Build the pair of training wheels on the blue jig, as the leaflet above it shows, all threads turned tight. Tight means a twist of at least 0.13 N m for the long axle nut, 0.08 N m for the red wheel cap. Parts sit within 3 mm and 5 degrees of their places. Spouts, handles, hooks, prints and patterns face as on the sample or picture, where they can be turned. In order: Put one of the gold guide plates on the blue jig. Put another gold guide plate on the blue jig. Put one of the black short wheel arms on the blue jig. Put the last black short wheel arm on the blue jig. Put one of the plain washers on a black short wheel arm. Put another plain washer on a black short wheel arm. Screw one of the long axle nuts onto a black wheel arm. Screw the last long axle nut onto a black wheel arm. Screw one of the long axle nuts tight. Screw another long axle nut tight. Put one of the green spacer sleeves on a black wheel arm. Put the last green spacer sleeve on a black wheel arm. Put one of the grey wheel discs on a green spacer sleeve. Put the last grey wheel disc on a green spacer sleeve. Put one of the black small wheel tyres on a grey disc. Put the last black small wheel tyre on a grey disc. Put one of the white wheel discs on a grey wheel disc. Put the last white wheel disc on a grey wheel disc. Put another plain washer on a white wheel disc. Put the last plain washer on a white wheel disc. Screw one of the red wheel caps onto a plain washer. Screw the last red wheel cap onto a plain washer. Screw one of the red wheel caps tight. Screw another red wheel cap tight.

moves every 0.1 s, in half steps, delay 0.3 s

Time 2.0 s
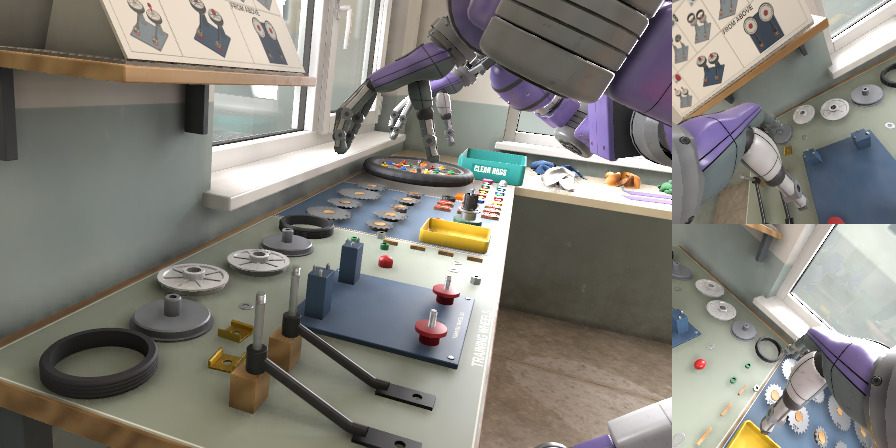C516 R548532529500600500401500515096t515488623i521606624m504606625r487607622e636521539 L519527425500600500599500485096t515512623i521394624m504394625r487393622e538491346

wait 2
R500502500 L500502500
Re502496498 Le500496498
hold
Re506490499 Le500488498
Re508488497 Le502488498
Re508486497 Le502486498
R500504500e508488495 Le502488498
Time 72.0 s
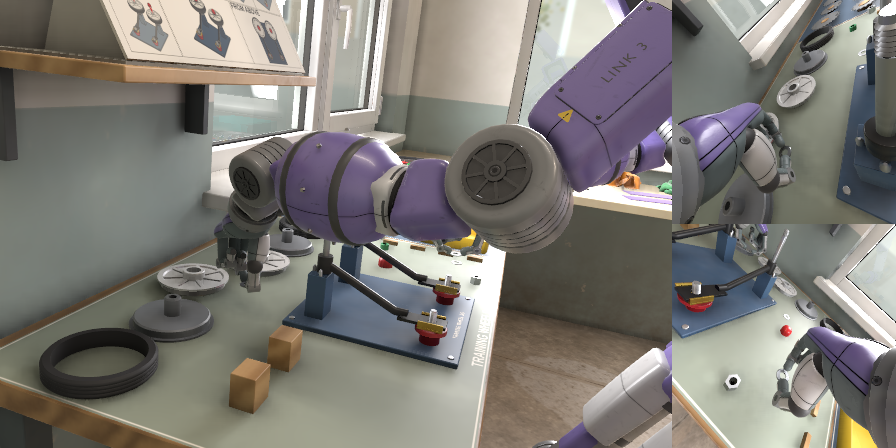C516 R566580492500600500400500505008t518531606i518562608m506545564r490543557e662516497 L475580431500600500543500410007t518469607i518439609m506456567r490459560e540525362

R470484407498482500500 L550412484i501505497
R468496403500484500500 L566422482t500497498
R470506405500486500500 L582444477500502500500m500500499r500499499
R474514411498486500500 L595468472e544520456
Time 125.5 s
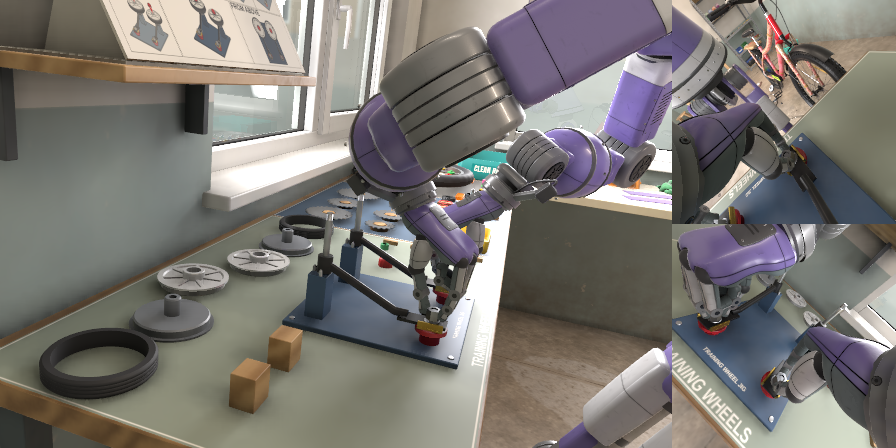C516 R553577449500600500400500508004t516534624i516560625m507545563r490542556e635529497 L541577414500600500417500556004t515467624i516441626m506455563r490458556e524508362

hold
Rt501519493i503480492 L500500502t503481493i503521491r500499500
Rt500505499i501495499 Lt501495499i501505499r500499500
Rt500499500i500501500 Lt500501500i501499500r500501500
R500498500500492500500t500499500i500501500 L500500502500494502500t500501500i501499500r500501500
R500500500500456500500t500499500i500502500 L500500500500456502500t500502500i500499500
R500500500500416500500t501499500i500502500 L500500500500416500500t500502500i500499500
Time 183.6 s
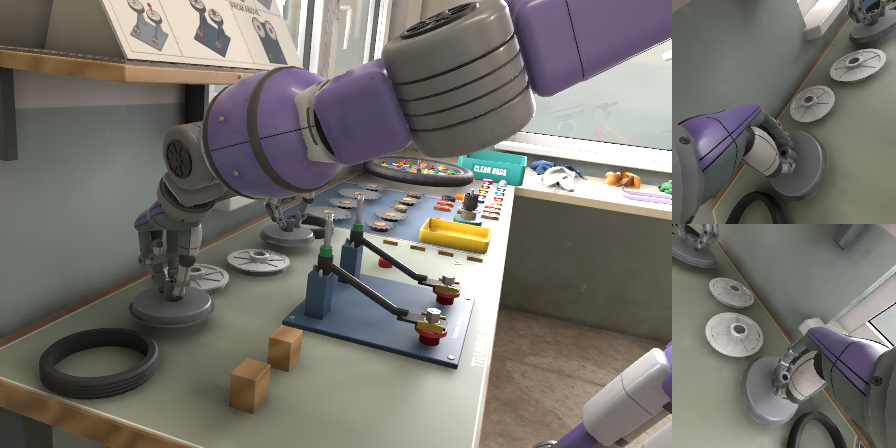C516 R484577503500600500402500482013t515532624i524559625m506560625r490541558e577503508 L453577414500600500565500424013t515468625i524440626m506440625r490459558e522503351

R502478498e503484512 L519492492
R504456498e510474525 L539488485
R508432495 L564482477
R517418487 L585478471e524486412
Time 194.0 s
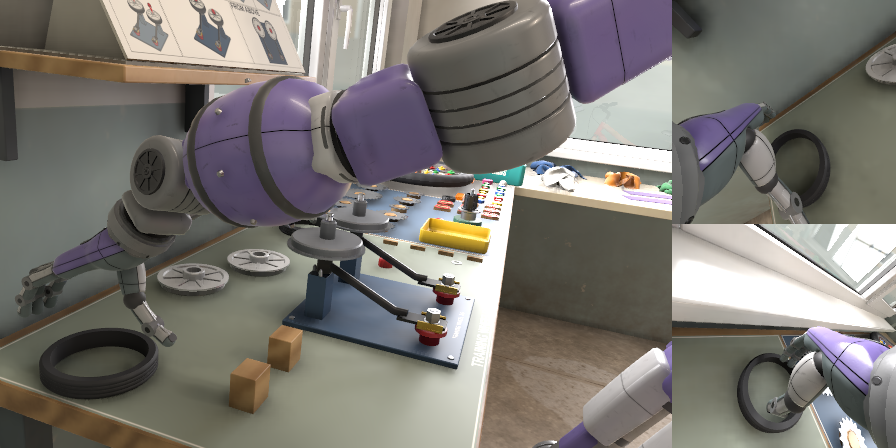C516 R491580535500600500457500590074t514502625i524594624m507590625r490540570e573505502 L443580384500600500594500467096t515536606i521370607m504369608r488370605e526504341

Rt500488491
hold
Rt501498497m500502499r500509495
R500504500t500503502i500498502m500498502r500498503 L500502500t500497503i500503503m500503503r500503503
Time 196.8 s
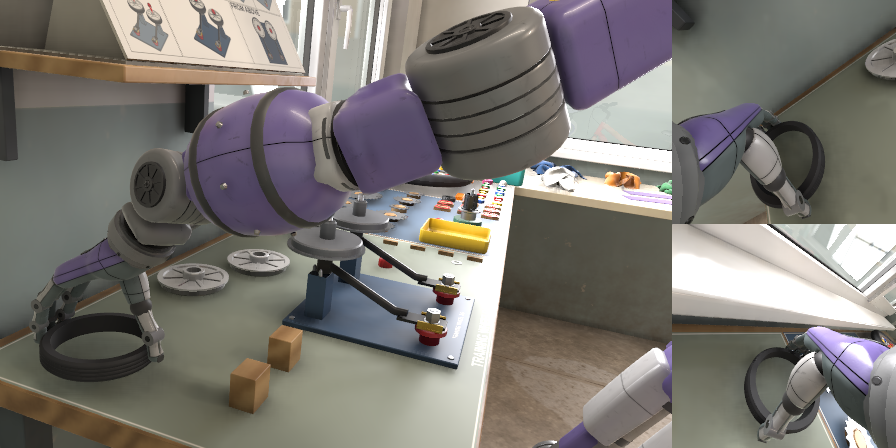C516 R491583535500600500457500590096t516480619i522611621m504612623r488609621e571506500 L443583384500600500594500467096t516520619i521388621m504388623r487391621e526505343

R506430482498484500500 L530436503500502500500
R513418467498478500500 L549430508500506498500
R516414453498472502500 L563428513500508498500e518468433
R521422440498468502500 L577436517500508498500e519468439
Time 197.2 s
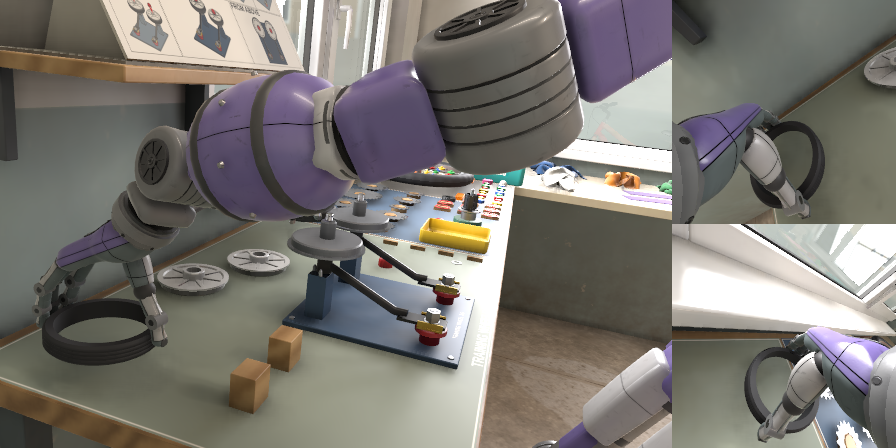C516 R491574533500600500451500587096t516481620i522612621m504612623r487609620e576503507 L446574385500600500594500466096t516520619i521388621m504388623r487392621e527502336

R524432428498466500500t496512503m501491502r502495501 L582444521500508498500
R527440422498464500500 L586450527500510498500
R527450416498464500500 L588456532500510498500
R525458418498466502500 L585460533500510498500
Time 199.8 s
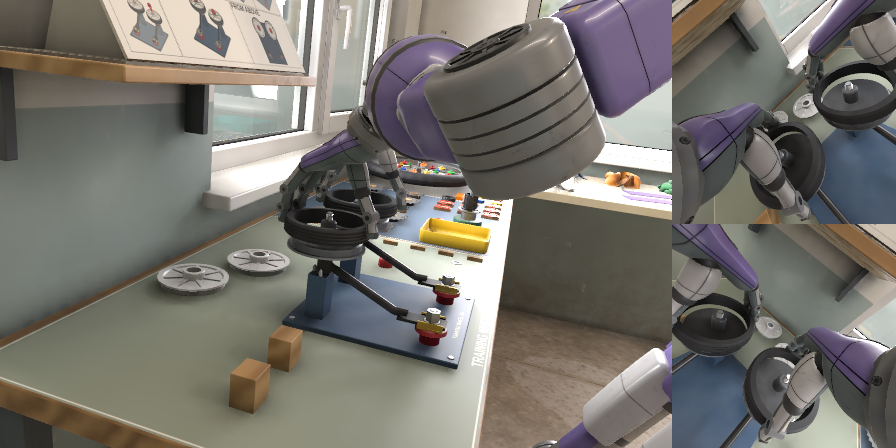C516 R515553461499600494400500507096t515480619i521611621m504612623r488609621e592504517 L503555428502600500583499444096t515521619i521389621m504389623r488392621e529507339

R500510500 L500516500
R500512502 L500514500t499490502i498515504r501505501
R500514500 L500508500
R500516500
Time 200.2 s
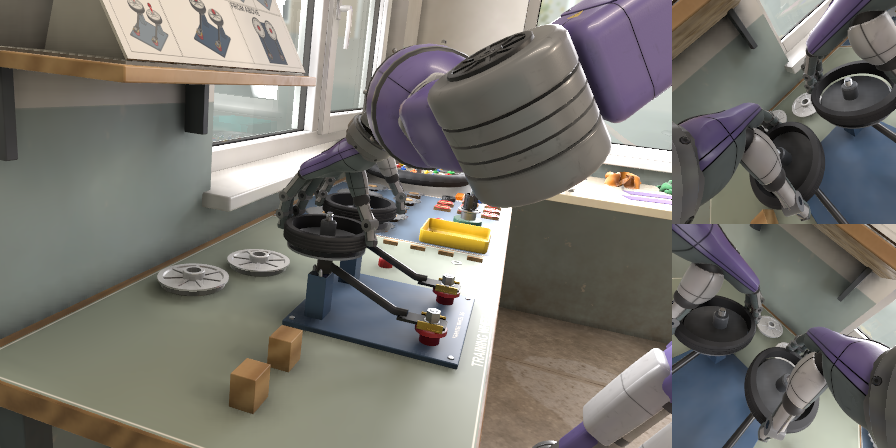C516 R515555460499600495400500507096t516481619i521612621m504612623r488609621e592505517 L503558428502600501583499444096t515521619i521389621m504389623r488392621e530508338

Lm501507501r501508502
L502500500
Rt496510503i498489504m501490502r502492502
hold
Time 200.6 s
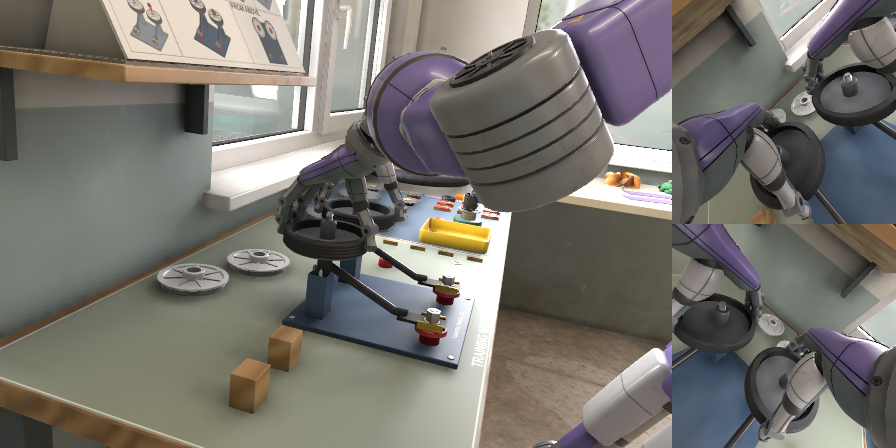C516 R515558460499600495400500507096t516481619i521612621m504612623r487609621e592506516 L503559428502600501583499444096t516520618i521389621m504389623r488393621e531509338

R502500500t497508502i498492503m501493501r502494502 Lt497493502i499511504m501505501r501505501
Rt499504501i499498501m500498500r500499500e496494502 Lt499498501i500504502m500502501r500502501
Rt500501500i500501500m500501500r500501499 Lt500501500i500500499m500499500r500499500
Rt500499499i500501499m500502499r500502499 Lt500501499i500499499m500499499r500499500
R498498500t500498499i500501499m500502499r500502499 L500498500t501501499i500499499m500498498r500498499
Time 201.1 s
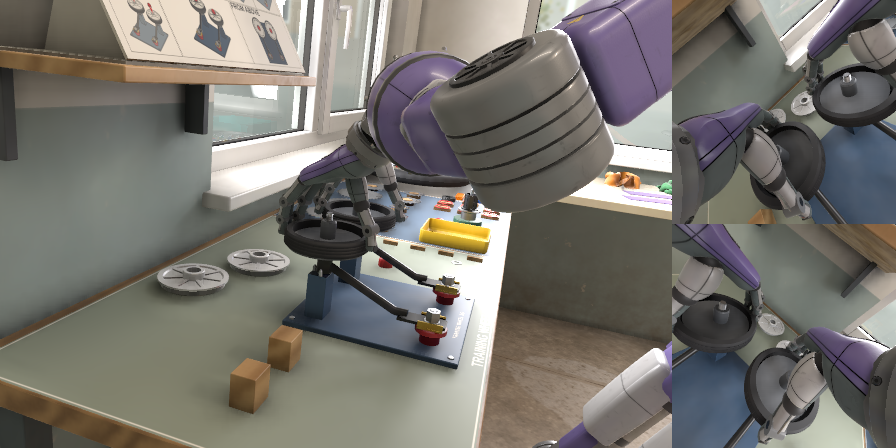C516 R515558460499600495400500507096t515480619i521612621m504611623r488608621e592506516 L503559428502600501583499444096t517521618i521389621m505389623r487393621e531509338

R500484500t499498499i500504498m500502498r500502499 L500484500t499502499i500498499m500498498r500498499
R500468500t501495496i500507494m500507495r500507496 L500466500t499505497i500494496m500493495r500493496
R500450502t500492494i500510491m500508493r500511492 L500448500t496506496i500492495m500491494r501491494
R500444500t498495496i500505494m500506495r500508494 L498442500t496503497r501491494
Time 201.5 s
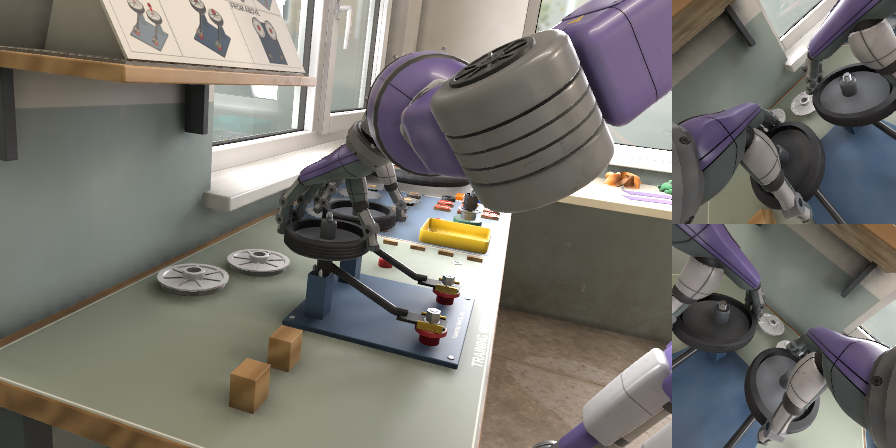C516 R515558460499600495400500507096t516478618i522614621m504614622r487611620e592505516 L503559428502600501583499444096t517523617i521387620m504387622r487391620e530509338

R500452498t499498499i500502498r500505496 L500450500t500500499r500492495
R500464498 L500462500i500499499
R500480500t501500500 L500478500e492486499
hold
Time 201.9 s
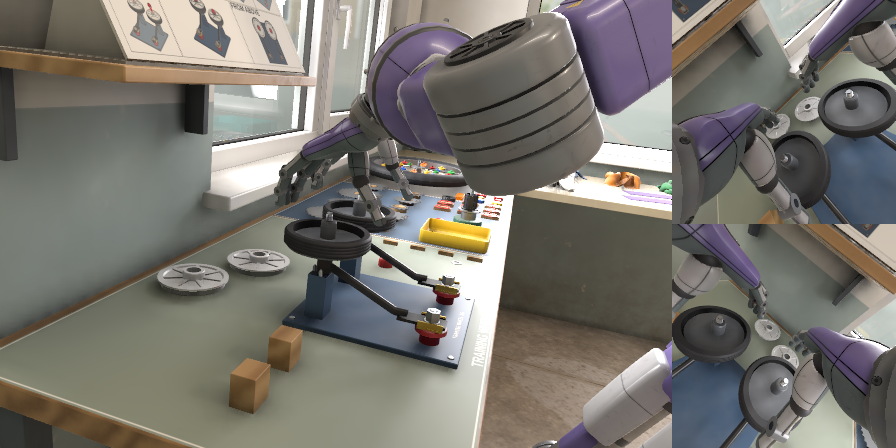C516 R515549461499600495400499507096t515471613i522622613m504621616r487620613e591502518 L503549428502600501583499444096t514529614i521380615m504379616r488382615e528506338

hold
hold
R500498500 L500498500
R498496500
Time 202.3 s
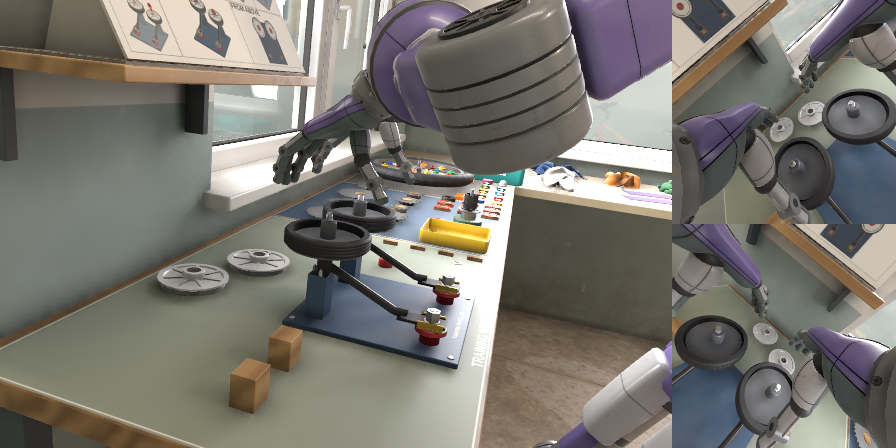C516 R515544461499600495400499507096t515472614i522622614m504622615r487622612e590500518 L503544428502600501583499444096t515527614i521379614m504378616r487377612e527503338

R498496500e489506507 L500496500e492512501
Re485518509 Le486522501
Re485528509 Le482530502
Re485526509 L498494502e482528504
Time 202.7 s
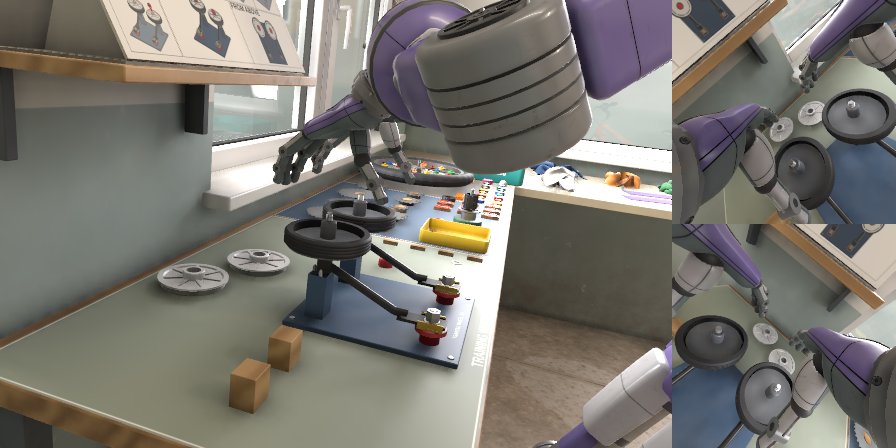C516 R515544461499600495400500507096t515472614i522622614m504622615r487622612e590500518 L503544428502600501583499444096t515527614i521379614m504378616r487377612e527503338

Re483528509 Le481530506
R500498500e483528507 Le483528507
R500500500e486524505 L500500500e486526505
R500500500e490520503 Le490520505
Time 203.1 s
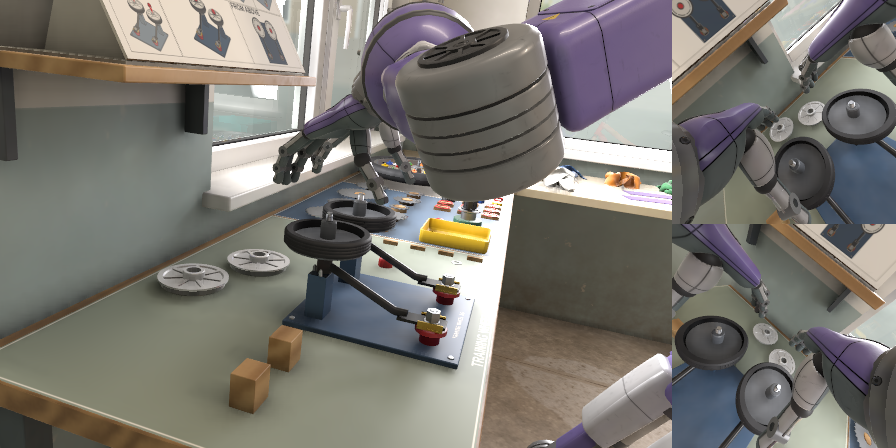C516 R515544460499600495400500507096t515472614i522622614m504622615r487622612e587505520 L503544428502600501583499444096t515527614i521379614m504378616r487377612e524509339

R500502500e494514501 L500502500
hold
hold
hold
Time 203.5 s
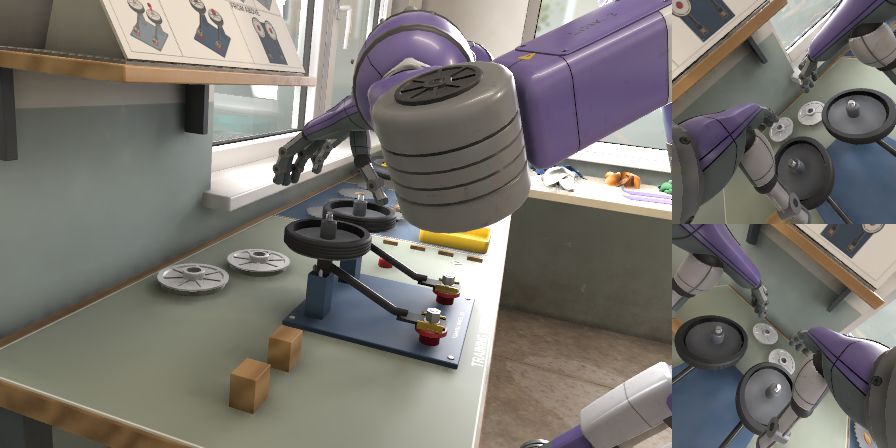C516 R515544460499600495400500507096t515472614i522622614m504622615r487622612e584511521 L503544428502600501583499444096t515527614i521379614m504378616r487377612e520515341

hold
hold
hold
L500500500t500499501i500502502m500501501r500501500
Lt501495504i501506505m500504503r500521505
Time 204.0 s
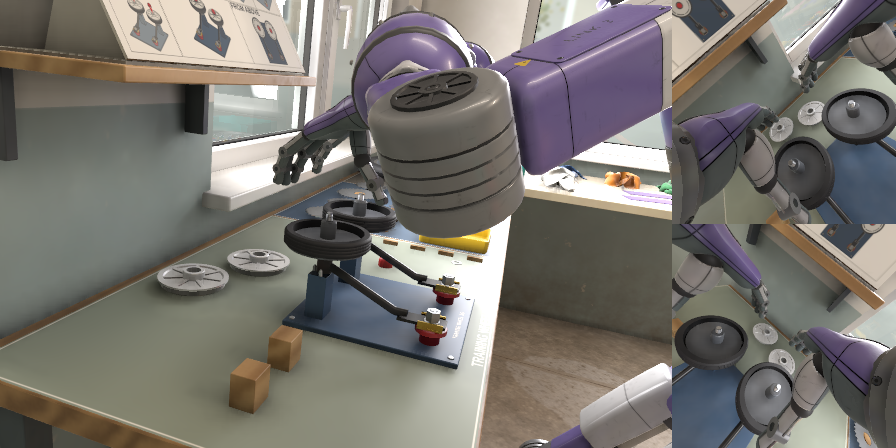C516 R515544460499600495400500507096t515472614i522622614m504622615r487622612e584511521 L503544428502600501583499444096t515527614i521379614m504378616r487377612e520515341

Lt502490506i502512508m501510506r500560497
Lt499487507i502512507m502513508r502573472
Lt501490506i501510505m502511507r503555455
Lr503523464
Lt500497501m500503501r501505479
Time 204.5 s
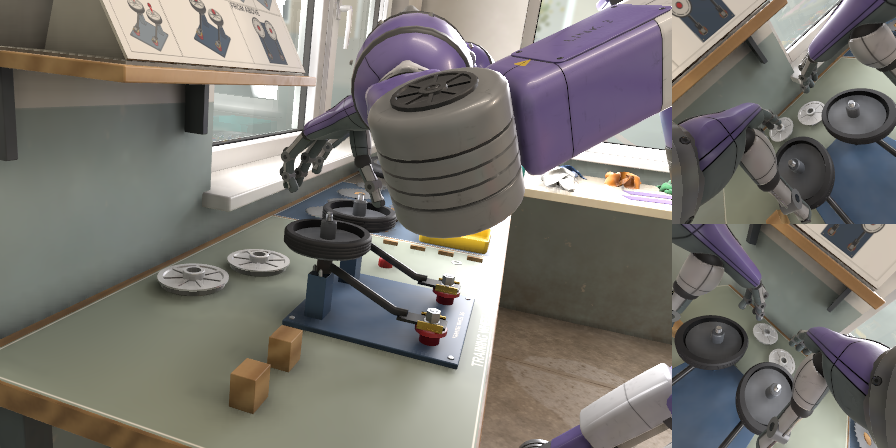C516 R515544460499600495400500507096t515472614i522622614m504622615r487622612e584511521 L503544428502600501583499444096t516521619i523387621m505385620r487422615e520515341

hold
Lr500500495
Ri500499501
Rt500503502i500497503m501498501r500495502
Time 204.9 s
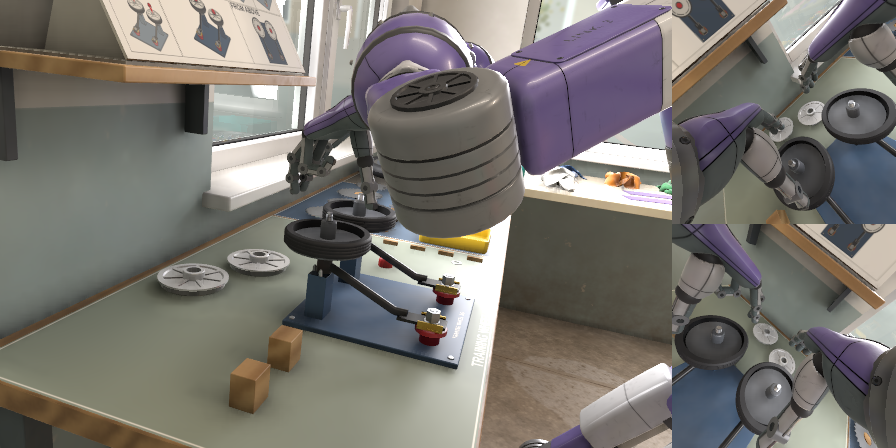C516 R515544460499600495400500507096t515472614i522622614m504622615r487622612e584511521 L503544428502600501583499444096t516512623i523394624m506394625r490460569e520515341

Rt502507506i501491507m501494505r500468506
Rt501512508i502487508m502489508r501429486
Rt502512507i502487507m502487508r502430462
Rt498509504r503457455
hold
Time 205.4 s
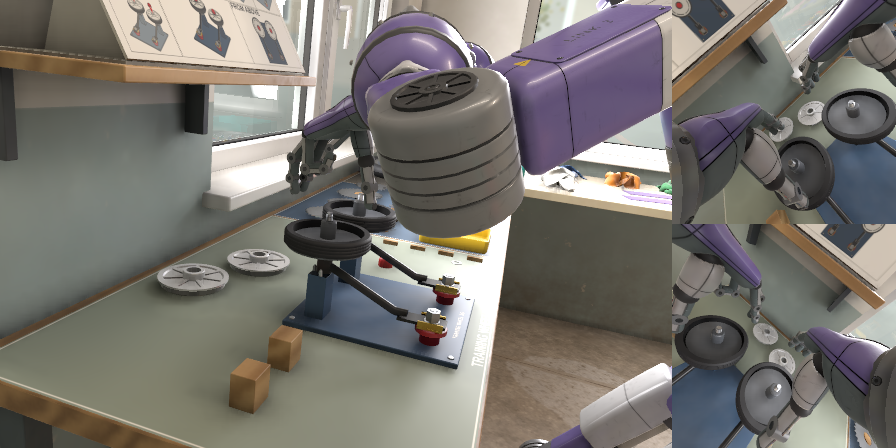C516 R515544460499600495400500507096t516475616i522618617m504620617r487611616e584511521 L503544428502600501583499444096t516512623i523394624m506394625r490460566e520515341

Rm500498501r501497489
Rr501499493
Rr500500495
hold
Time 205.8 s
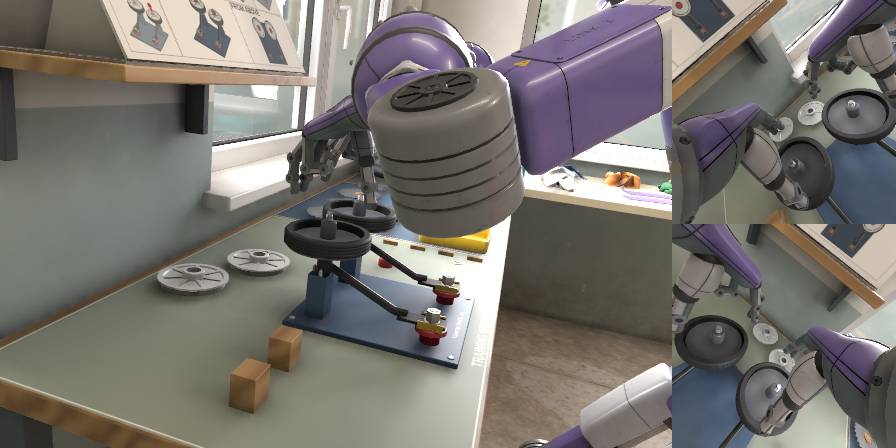C516 R515544460499600495400500507096t515487623i524606624m506607625r490541574e584511521 L503544428502600501583499444096t516512623i523394624m506394625r490460566e520515341

hold
hold
hold
hold
hold
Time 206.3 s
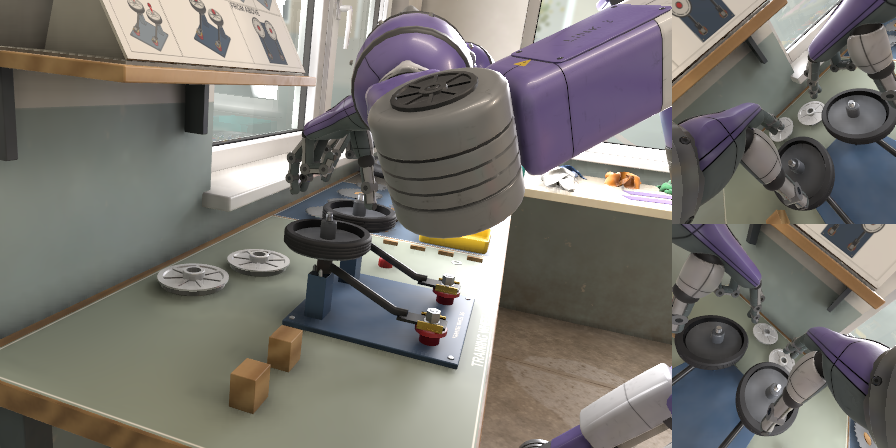C516 R515544460499600495400500507096t515487623i524605624m506606625r490540567e584511521 L503544428502600501583499444096t516512623i523394624m506394625r490460566e520515341

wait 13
R491486509500496498500t500504501i500496501m500498500 L483492485500502500500t499494501i500505501m500502500
R480478522500492498500t500509502i500489501m500493500 L464488471t499487501i500510501m500507500
R460488541500488500500t500514502i500485501m500488500 L443498459502504500500t500483501i500514501m500512500
R441508553502482500500t500512501i500488500m500488500 L427518458502508502500t500486501i500512500m500512500
R431530554502476500500i500489500m500488500 L421542467504510504500t500488500i500511500m500512500
R428544546502472500500i500491500m500488500 L425562485505510508500t500494500i500510500m500512500
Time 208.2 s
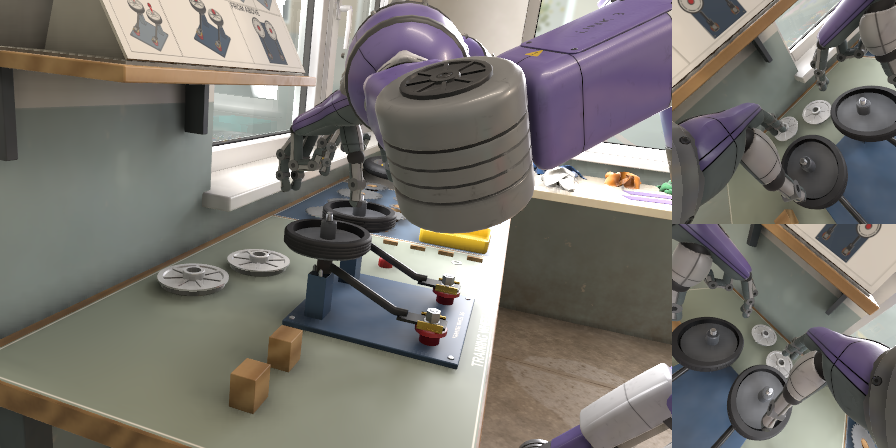C516 R511541465500600496400500502086t515495624i524594626m506599625r490540567e584508523 L496543423502600502582499442082t515500624i523405626m506401625r490460566e521512335

R428556538502472502500i500495500m500489500 L431576504507510511500t500495500i500504500m500510500
R431564528502472502500t500501498i500497500m500495500 L438578521509512513500i500504500m500505500
R434572516502472502500t500507499m500497500 L443576537509512513500t500499500i500501500m501500500e499530532
R435576506504472502500t500502500 L443572551507512513500t500493500i500504500m500502500r500500498e492530551
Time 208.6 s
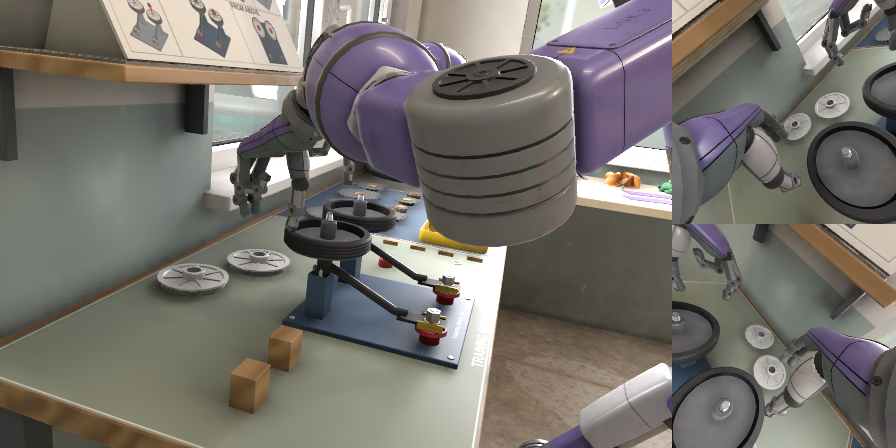C516 R497548474501600497401501485065t515504626i524583626m506585625r490540567e583508522 L481553419498600504577504437059t515489624i523417626m506415625r490460566e524513330

R442576495504476502500t500503500i500496499m500496499r500500499 L446560564501512506500t500499500i500501500m500502500r500500499e480522575
R447576487502480502500t500502500i500499500m500499500 L445554574496510498500t500492499i500505499m500506499r500500498
R461570483502488500500t500504500i500501500m500501500 L443542577491510491500t500503500i501499500m500501500r500500501
R473560484502494500500t500501500i500501500m500501500 L445532580487510489500m500499500
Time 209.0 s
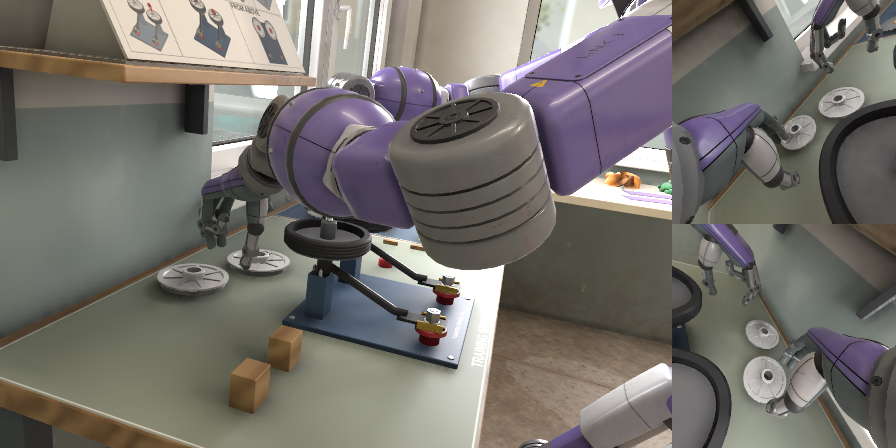C516 R481566477501600499407501463058t515508625i524580625m506580625r490540566e572513513 L467570429491599509570513430050t515484624i523420626m506419625r490460565e523520341

R485544489t500507500i500497500m500497500r500500499 L452518566489506491500i500497500
R495528494500498502500t500502500i500501500m500501500r500500501 L466512549492504495500
R500514496i500501500m500501500r500500501 L479510530496502498500
L491512515
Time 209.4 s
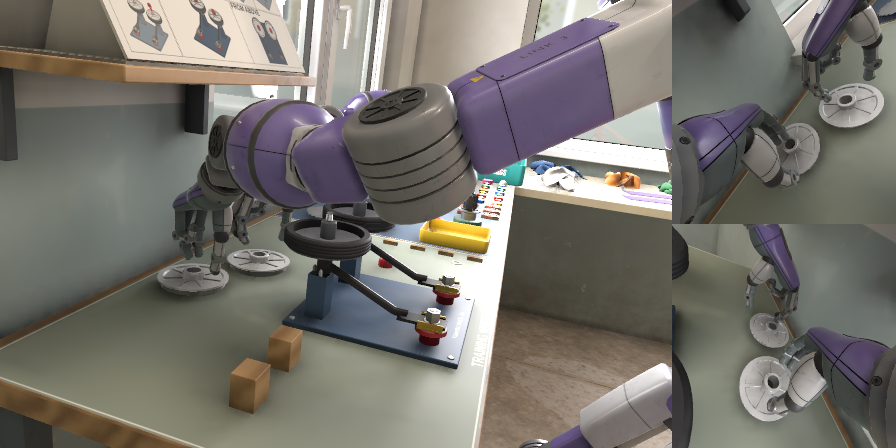C516 R475578474501600500410501457053t515511625i524580625m506580625r490540565e566517504 L455578444499600502566502425052t515486624i524419625m506420625r490460566e516518366

R500500500 L496508504
hold
hold
R500508500t500503500i500497500m500497500 L500510502t500496500i500503500m500502500
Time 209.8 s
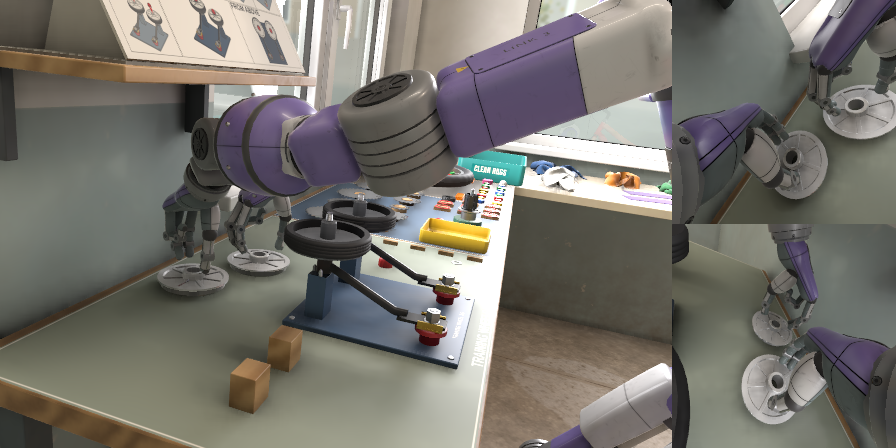C516 R475580474500600500410500457053t515513625i524580625m506581625r490540566e566518503 L452580448501600500565500424053t515487624i523419625m506419625r490460566e516516375

R500518502t500505500i500495500m500495500 L500520504500500502500t500494500i500505500m500505500
R500520502i500495500m500495500e496502496 L502522502i500505500
R498516500500502500500t500505500i500495500m500495500e496500498 L500516500t500495500i500505500m500505500
R498508500t500504500i500495500m500495500 L500510500t500496500i500504500m500505500
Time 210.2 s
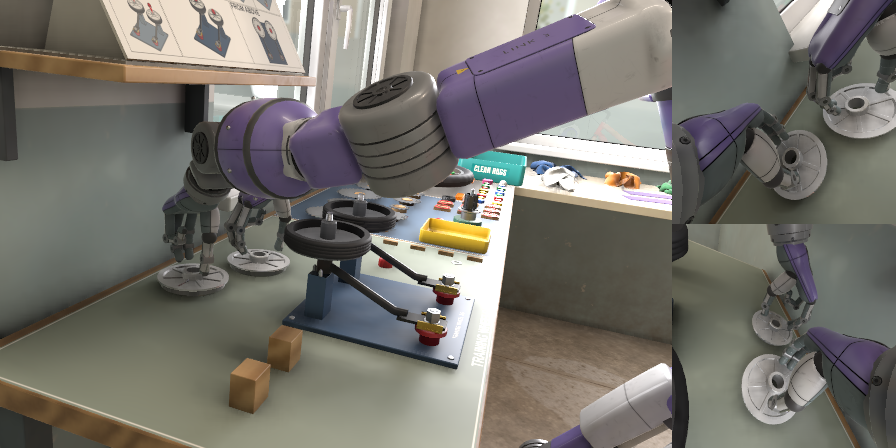C516 R475582474500600500410500457048t515515625i524578625m506578625r490540566e566519503 L452582448500600500565500424048t515484624i523422625m506421625r490460566e516517376

Rt500504500i500495500m500495500 L500504500500502500500t500496500i500504500
Rt500505500i500495500m500495500 Lt500496500i500504500m500504500
R500502500t500505500i500495500m500495500 L500502500500500500500t500496500i500504500m500504500
Rt500506500i501500500m500495500 Lt500495500i500504500m500504500
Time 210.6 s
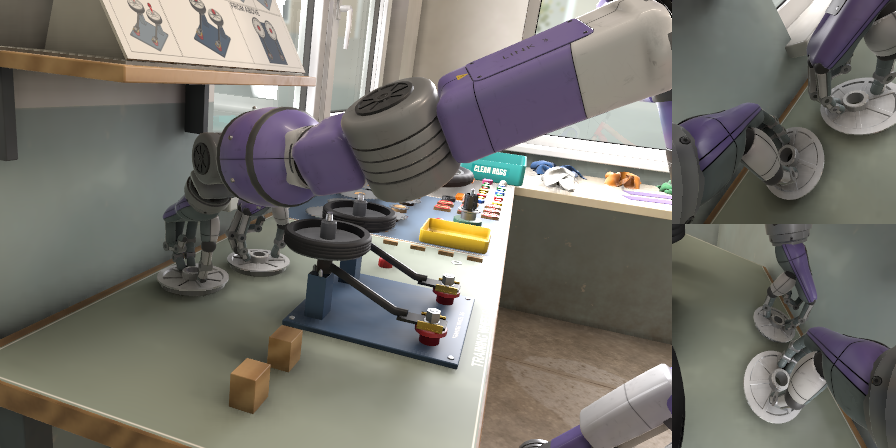C516 R474584474500600500410500457039t515519625i524572625m506572625r490540566e565519502 L452584448499600500565500424038t515480625i523427625m506427625r490460566e517518377

Rt500506500i500501500m500501500 Lt500495500i500501500m500499500
Rt500506500m500501500 Lt500494500i500499500m500499500
Lt500494500
Rt500508498i499495499m500494498r500500499 Lt500498499i500501500
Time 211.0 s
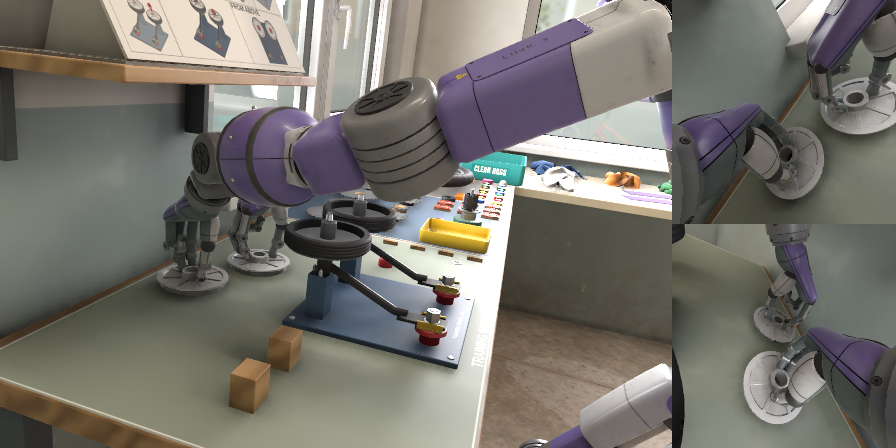C516 R474584474500600500410500457030t515523625i524569625m506568626r490540566e565519502 L452584448499600500565500424031t515476625i524431625m506430625r490460566e517518377

R500502500t501514496i499491498m500489497r500500497 L500502500t500492498i500506499m500505499r500500499
R500490500t501520493i499488497m500487495 L500492500t501485496i499510498m500509497r500500497
R500478500m500489496r500500497 L500478500t502480494i499511497m499511496
R498472500m499489496r500500497 L500472500m499509497r500500497
R500476502 L500476500t502480494i499510498m500509497r500500497
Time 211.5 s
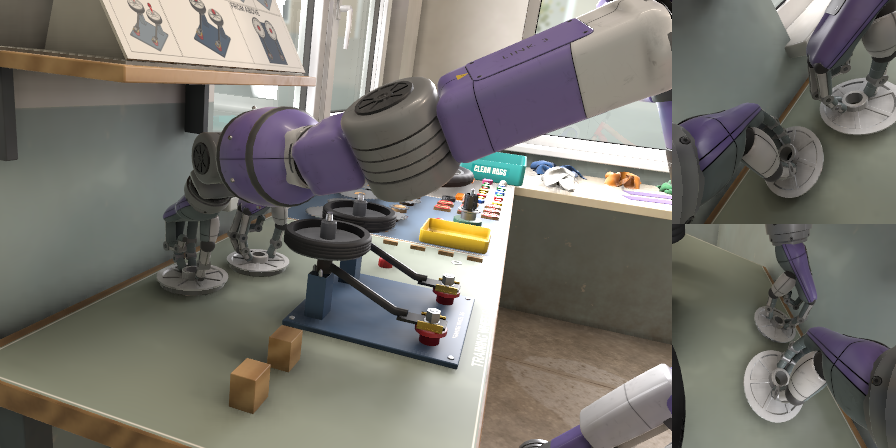C516 R475584474501600500410501457027t515527625i524569625m506568625r490540564e565519503 L452584448500600500565500424029t515473624i524430625m506430625r490460565e517518377

Rt502520494r500500497 L498486500
R500496500 Lr500500497
Rr500501497
Lr500499497
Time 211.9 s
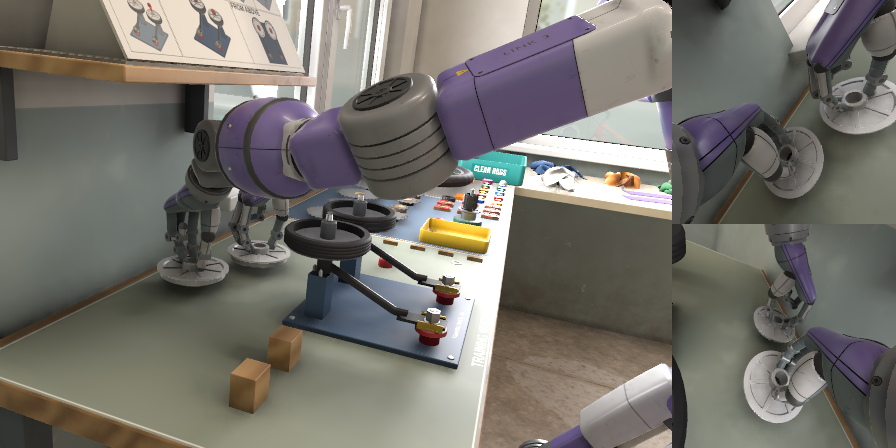C516 R474579474500600500410500457026t515527624i524568625m506567625r490540561e566517504 L452579448499600500565500424027t515472624i524431625m506431625r490460562e516517375

R502496500 L502498498
R507478507t501520494r500501498 L511488487506498505500
R515456515 L523476470511498511500i498510497r500499498e503510418
R530434525 L532464451517496517500
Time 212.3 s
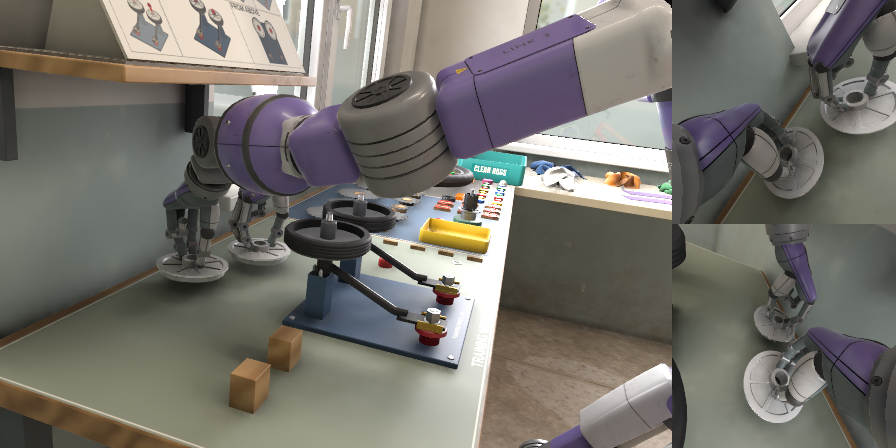C516 R474579474500600500410500457026t515527624i524568625m505567625r490541558e566517504 L452579448499600500565500424027t515472624i524431625m507431625r490459559e516517375

R545420532498500500500r500501499 L540454437521496518500
R555414539 L540446427519498516500
R559414537 L534440427511500511500
R564416530e554458551 L532438429504504502500
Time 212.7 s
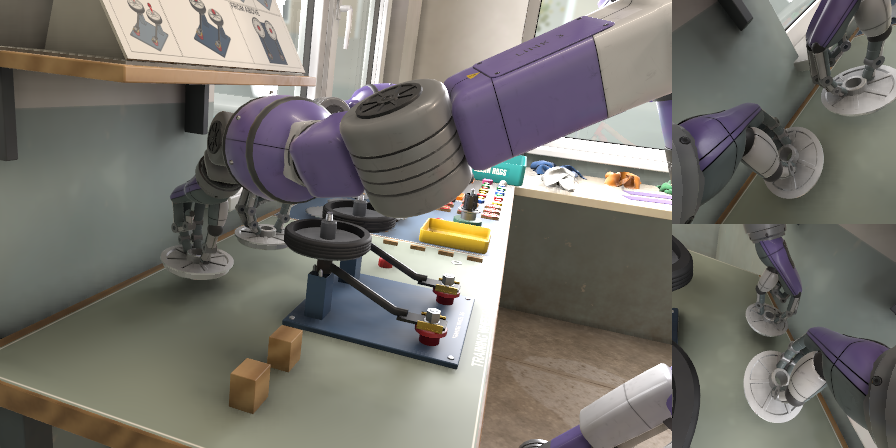C516 R478570477500600500410500457026t515527624i524568625m505567625r490542556e569514510 L456574442491599507566511426027t515473624i524431625m507431625r490458556e517519359

R566418522e554456547 L532436432496508496500
R570418508 L537432443491516493500
R573420494498500498500 L546430456487524491500
R573430470 L558434477485528489500
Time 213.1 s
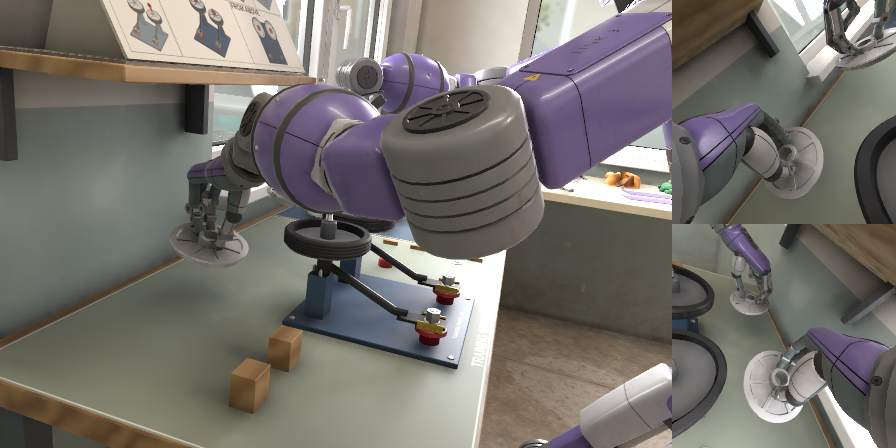C516 R490552485500600500409500458026t515527624i524568625m505567625r490543556e581506522 L463561427483597516564523427027t515473624i524431625m507431625r490458556e523517336

R569448446 L566442498485530487500
R555476422 L575452516487532487500
R540504411498500500500 L580464529487532489500e480478518
R523530422 L581480535491528489500
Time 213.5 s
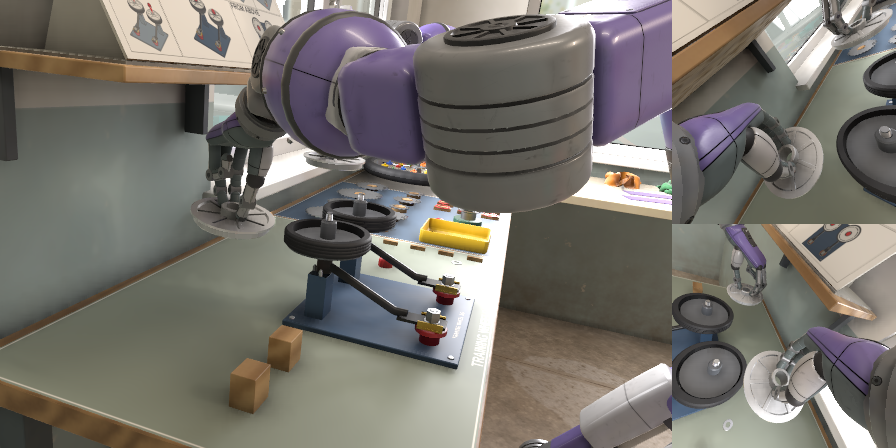C516 R508534482500600499409500458026t515527624i524568625m505567625r490543556e593498530 L476546418491599509552512415027t515473624i524431625m507431625r490458556e523504325

R513544443 L579488537495524492500
R505542470 L564502526497516494500
R501532488 L551510516498510498500
R500518498 L531516509
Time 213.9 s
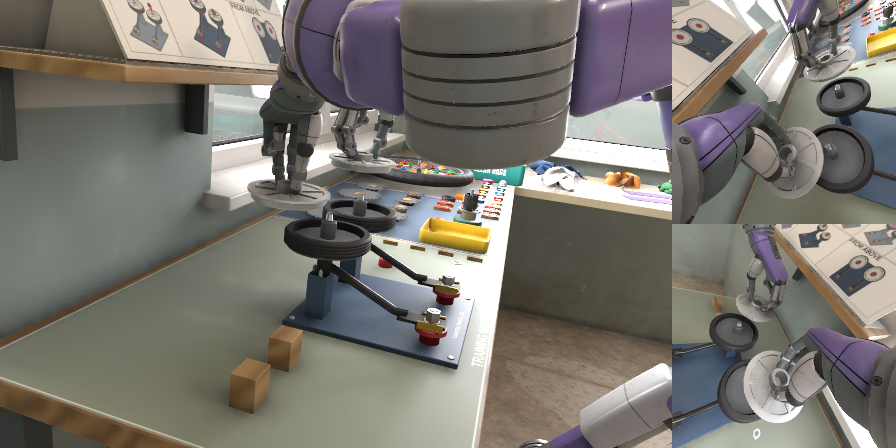C516 R515535467500600499409499458026t515527624i524568625m505567625r490543555e590501529 L491539423499600503535503406027t515473624i524431625m507431625r490458556e520502328

L516516503500502498500
L504510502
hold
L500500500
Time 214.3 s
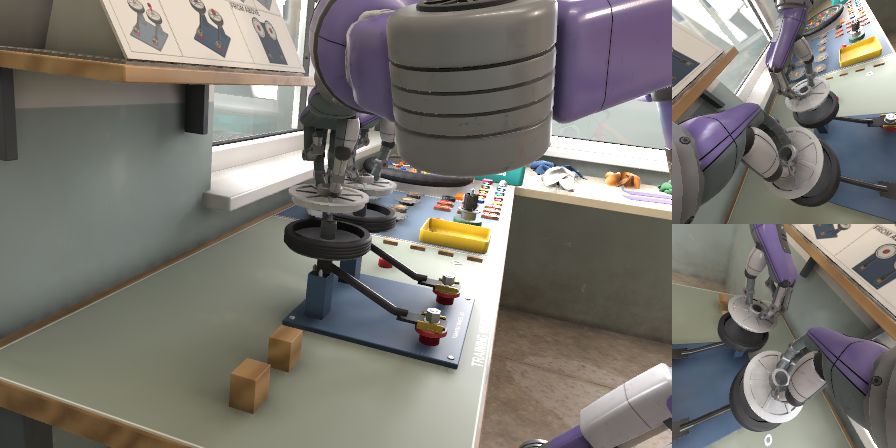C516 R516542463500600498409499458026t515527624i524568625m505567625r490543555e590505527 L502541427502600501527500404027t515473624i524431625m507431625r490458556e519504330

hold
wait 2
R500514500500498498500 L500508500498496502500
R500526500500496498500 L500514498498494504500
R500526500500496498500 L500516498498496502500
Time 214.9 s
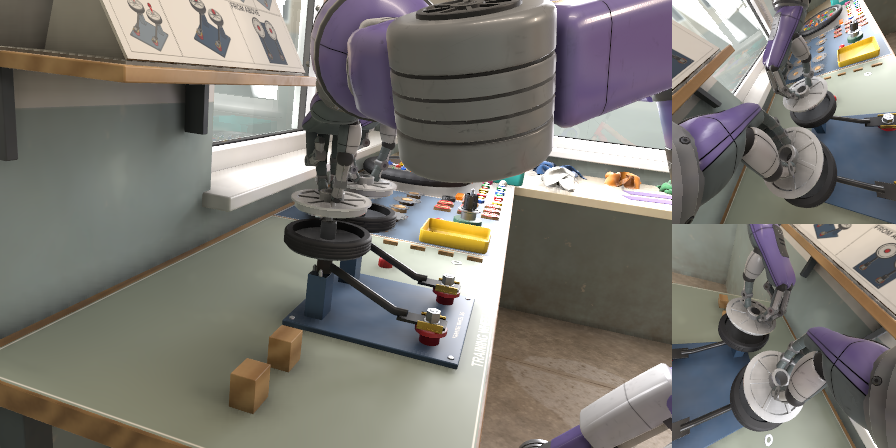C516 R516542463500600498409499458026t515527624i524568625m505567625r490543555e590505527 L503542427502600501527500404027t515473624i524431625m507431625r490458556e520504330

R500520500t500520494e500500500 L500516498t503480494r500499500
R500520500 L500514500
R500524500 L500514500
R500524500 L500520500
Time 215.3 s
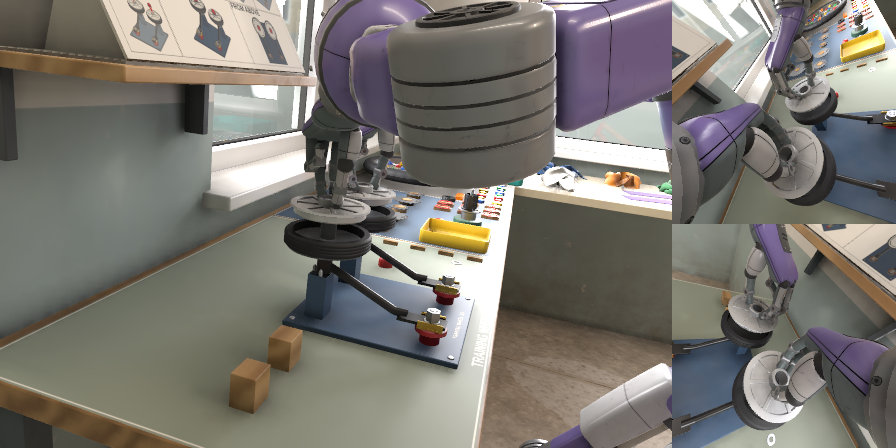C516 R516546463502600498410501456026t515527624i524568625m505567625r490543555e590506527 L503545427501600500529499404027t515473624i524431625m507431625r490458556e520505330

R500520500 L500526500
R500512500 L500524500
L500520500
L500512500
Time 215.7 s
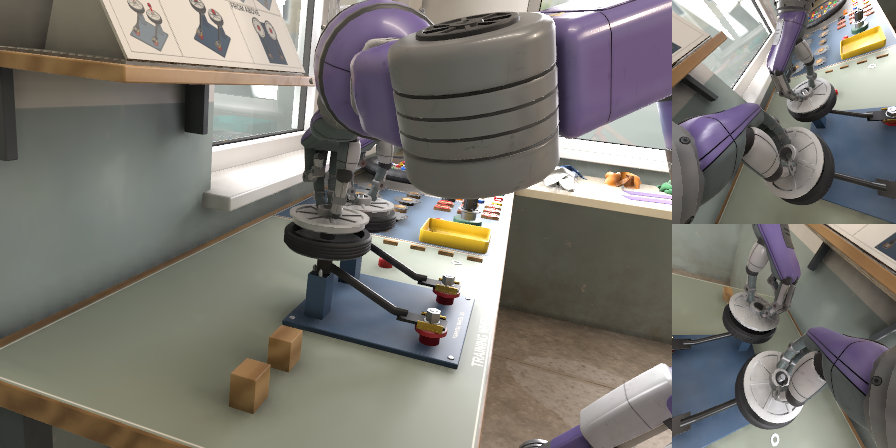C516 R516552463502600498410501456026t514527624i524568625m505567625r490543555e591508526 L503549426501600499529499404027t515473624i524431625m507431625r490457556e521507330

hold
hold
hold
hold
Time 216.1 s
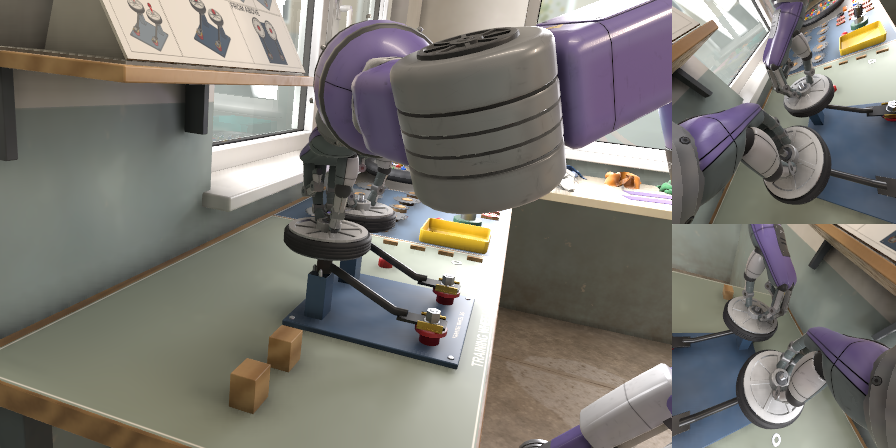C516 R516553463502600498410501456026t514527624i524568625m505567625r490543555e591508526 L503553427501600500529499404027t515473624i524431625m507431625r490457556e522509330

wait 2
Rt502519495i498490498
Rt501509498i499495499m500495499
Rt500500499i500501500m500500501
Rt500499500m500501500
R500498500t500499500i500502500m500502500
R500484500t500499500i500502500m500502500
R500466500t500497500i500503500m500503500
R500458500t500492500i500507500m500507500r500499504
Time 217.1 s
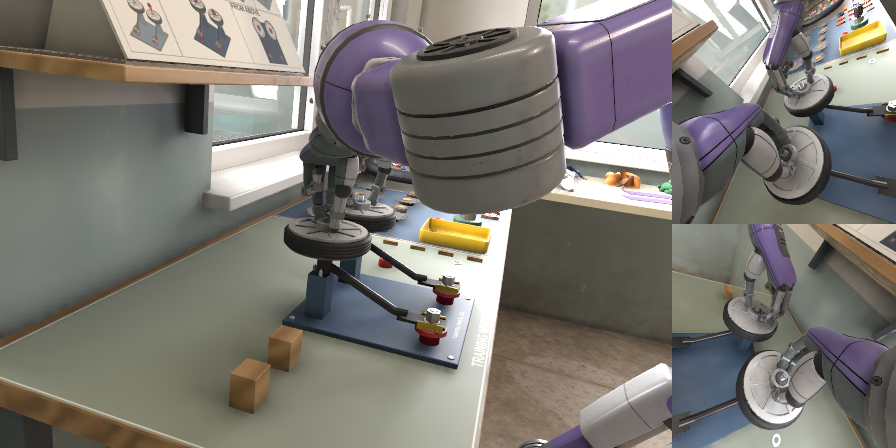C516 R516553463501600498410501456029t514525624i524570625m505569625r490543555e591508526 L503553427501600500529499404027t515473624i524431625m507431625r490457556e522509330

R500460500i500505500r500499505
R500476500t501495500m501504500r500499505
Rr500499506
Rr500499505
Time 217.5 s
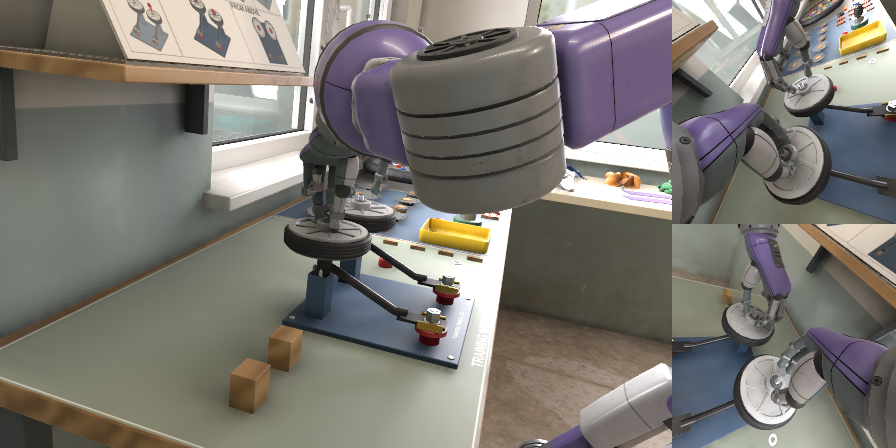C516 R516547463501600498410501456037t514522624i524574625m505573626r490542556e590506527 L503553427501600499529499404027t515473624i524431625m507431625r490457556e522509330

Rr500499504
hold
Rt500497501i499505501m500496498
Rt500488502i497514502m499482488
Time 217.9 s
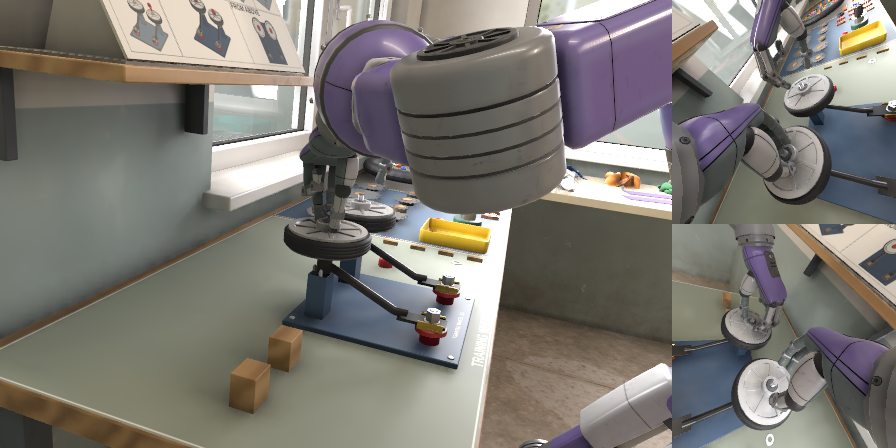C516 R516544463502600499410501456045t515517624i524576625m506576626r490541564e590505527 L503553427501600500529499404027t515473624i524431625m507431625r490457556e522509330

Rt500479500i495523500m499470468
Rt500476498i494522498m500474459
Rt500483497i494514497m501487468
Ri496506498
